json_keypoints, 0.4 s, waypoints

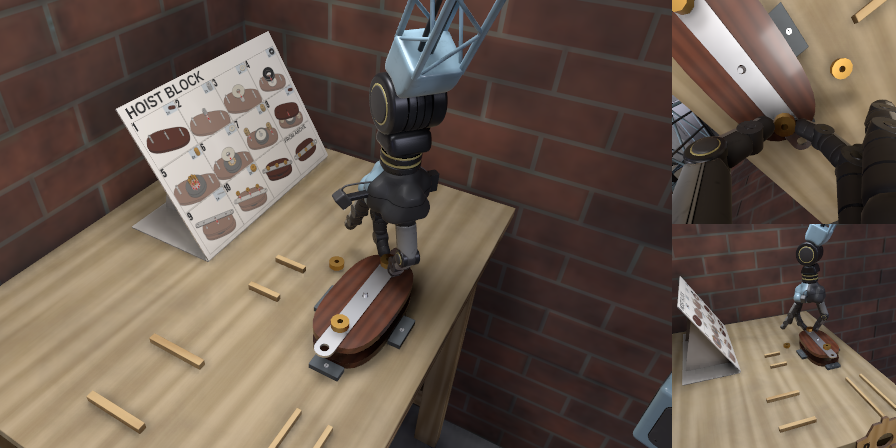R 592 109 77, 1 0 -100, 91 -40 0, 22, tips 0 -23 176, 30 103 173, 0 22 178, -30 98 175. Camera 160 645 688, 56 -54 -63, -68 -73 2
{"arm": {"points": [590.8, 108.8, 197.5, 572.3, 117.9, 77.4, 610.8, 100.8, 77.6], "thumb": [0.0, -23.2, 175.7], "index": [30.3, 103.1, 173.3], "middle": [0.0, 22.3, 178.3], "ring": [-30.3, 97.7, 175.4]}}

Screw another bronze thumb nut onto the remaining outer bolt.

{"arm": {"points": [589.1, 110.9, 197.5, 585.3, 123.8, 77.4, 594.9, 97.9, 77.5], "thumb": [0.0, -16.4, 173.5], "index": [30.3, 109.4, 169.3], "middle": [0.0, 10.1, 173.7], "ring": [-30.3, 96.8, 175.9]}}
